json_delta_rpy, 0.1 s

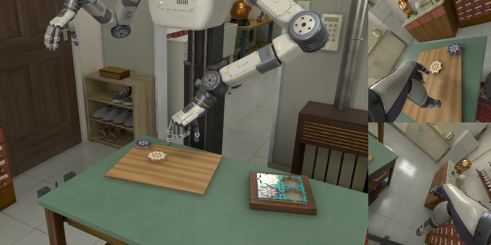R 318 -396 329, 0 0 -100, 100 0 0, 96, tips 15 -12 123, 21 106 124, 4 106 125, -13 107 122, -28 104 102. L 350 180 78, -1 0 -100, -77 63 0, 55, tips 15 1 124, 15 -95 125, 7 -43 74, -10 -40 66, -21 -39 60. Base. Camera 1331 804 631, -78 -49 -39, -54 84 1

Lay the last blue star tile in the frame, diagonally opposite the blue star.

{"left": {"position": {"x": 0.2, "y": -24.6, "z": -2.0}, "grip": 0.57}}
